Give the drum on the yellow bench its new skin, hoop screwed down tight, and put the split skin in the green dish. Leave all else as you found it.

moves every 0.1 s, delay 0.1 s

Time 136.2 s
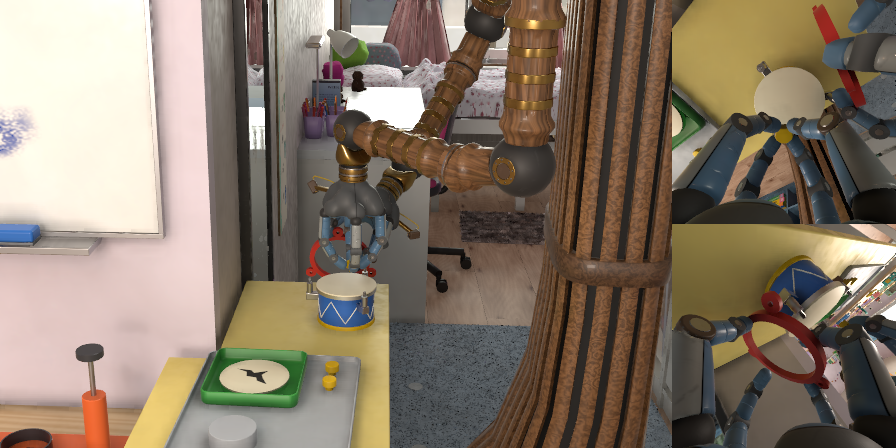C519 R504673723444556438463417458117t500428679i542500675m495565678r459500674e595559819 L509666689500600500491500600020t500520677i520500678m500480677r481500677e581595616

R501486503m499470493 L502483462500500502500
R500480503 L501489452500500506500
R500476503501500500500 L501496447500499509500e545491463
R499471503505501497500 L502499446500499511500e548487461
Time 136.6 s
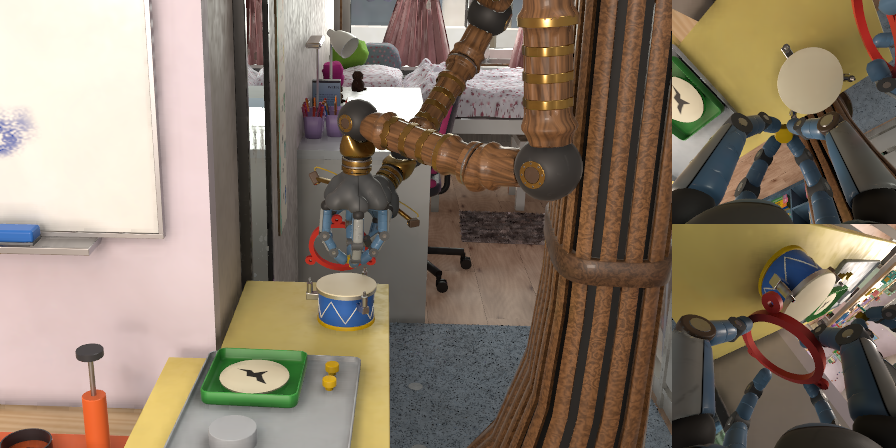C519 R504665724444556439463417458117t500428679i542501674m493565678r459500674e598554823 L509660672494600501491498600020t500520677i520500678m500480677r481500677e595593605

R498467502509502494500 L501500445500500512500e549483462
R495466498512503493500i499499500 L500501445500500512500e548480465
R491469491513504492500 L500501446500500511500e547477467
R486476482513504492500e502533470 L501501446500500511500e545474468
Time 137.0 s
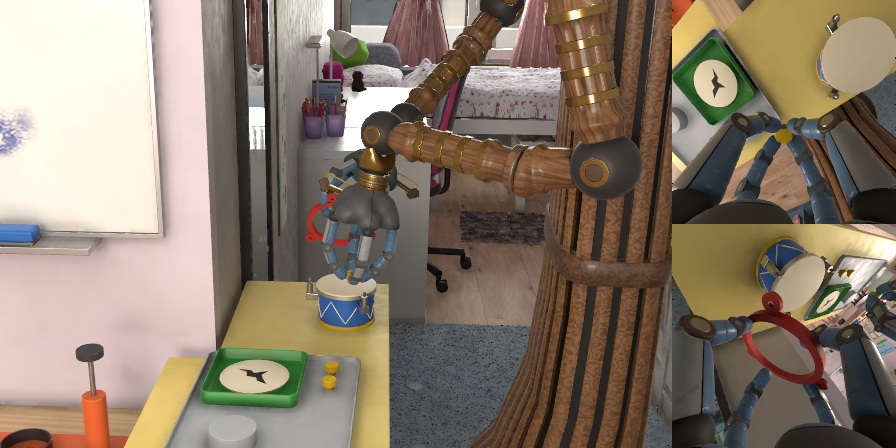C519 R502651724448569450454428448117t500428679i542501675m493565678r459500674e607553823 L509660647478597503491495599020t500520677i520500678m500480677r481500677e614586591

R482485476513504493500e486542463 L500501445501500512500e543472469
R481494472513504493500 L500502445501500512500e541471470
R481500470513504493500 L501501446500500512500e537471472
R481503468513505493500 L501501450500500511500e531472474
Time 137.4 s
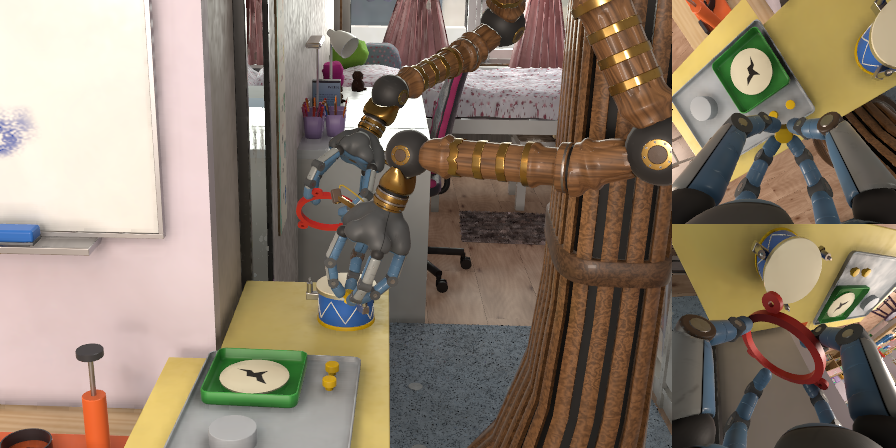C519 R495646713455583468443445438117t500428679i543501675m493565678r459500674e599568809 L508660623462592504492492599020t500520677i520500678m500480677r481500677e630575580

R482504468513505493500 L501501455501500510500e524474475
R482504468513505493500 L502501467501500508500e516479479
R483504468513505494500i499498500m500470493 L502501479500499505500e509485483
R485504470513504495500 L501502490500499503500
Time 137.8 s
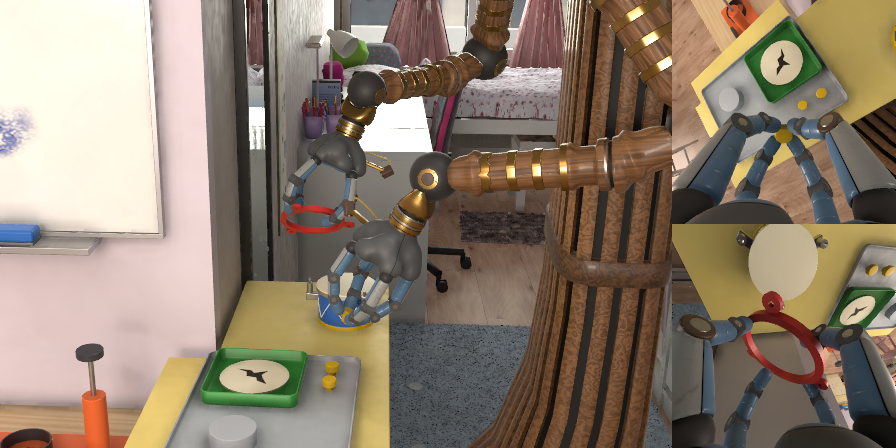C519 R487647701463592487434464434117t500428679i543501675m493565678r459500674e585584785 L507659605451587505494490599020t500520677i520500678m500480677r481500677e637567575

R487504474512504495500
R488504476510503495500 L502501502t501486492i477498485m499523485r522499486
R491503479509503496500
R493503482508503498500
